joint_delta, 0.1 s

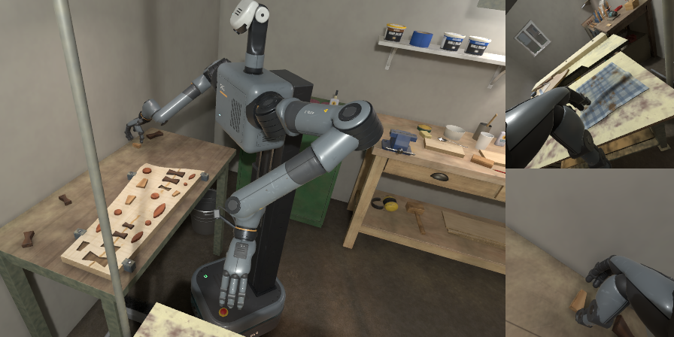R joints -36 70 -5 100 18 -40 86, 353 -621 890, 0 0 -100, 62 -78 0, 53, tips 16 12 124, 27 82 125, 6 81 125, -13 40 67. L joints 62 120 -103 134 -147 53 -67, 322 455 985, 1 0 -100, -60 -80 0, 96, tips 17 13 122, 29 -106 123, 6 -107 125, -18 -107 121. Torso joints 795. Base. Camera 610 933 1725, -46 -71 -54, -87 48 11

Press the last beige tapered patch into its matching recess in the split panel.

R508490492492489501501499t500501500i500499500m500500500r500500500 L500500500500499500500500
